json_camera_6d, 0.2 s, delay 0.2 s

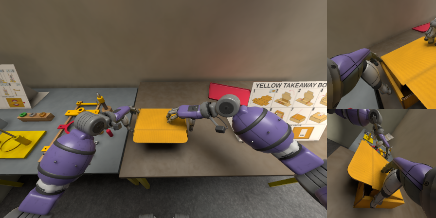R 76 73 516, -21 59 78, -92 -39 5, 96, tips 15 -12 123, 21 97 126, 4 106 125, -12 107 122. L -154 62 566, 31 53 79, -12 85 -52, 87, tips 15 3 125, 24 -101 125, 4 -96 125, -12 -97 122. Base. Head -1 48. Camera 1320, 0 -66 -75
{"right": {"position": [0.076, 0.073, 0.516], "rotation": [-0.330, 0.708, -0.625, -0.920, -0.388, 0.047], "gripper": 0.096, "thumb": [0.015, -0.012, 0.123], "index": [0.021, 0.097, 0.126], "middle": [0.004, 0.106, 0.125], "ring": [-0.012, 0.107, 0.122]}, "left": {"position": [-0.154, 0.062, 0.566], "rotation": [0.942, -0.071, -0.328, -0.117, 0.846, -0.521], "gripper": 0.087, "thumb": [0.015, 0.003, 0.125], "index": [0.024, -0.101, 0.125], "middle": [0.004, -0.096, 0.125], "ring": [-0.012, -0.097, 0.122]}, "base": [0.000, 0.000, 0.000], "head": [-0.019, 0.845]}

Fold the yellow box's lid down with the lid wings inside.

{"right": {"position": [0.078, 0.073, 0.518], "rotation": [-0.331, 0.707, -0.625, -0.922, -0.384, 0.054], "gripper": 0.096, "thumb": [0.015, -0.012, 0.122], "index": [0.021, 0.091, 0.128], "middle": [0.004, 0.106, 0.125], "ring": [-0.012, 0.107, 0.122]}, "left": {"position": [-0.156, 0.067, 0.571], "rotation": [0.945, -0.079, -0.316, -0.114, 0.828, -0.548], "gripper": 0.072, "thumb": [0.015, 0.003, 0.125], "index": [0.017, -0.091, 0.126], "middle": [0.004, -0.097, 0.125], "ring": [-0.012, -0.097, 0.122]}, "base": [0.000, 0.000, 0.000], "head": [-0.019, 0.845]}
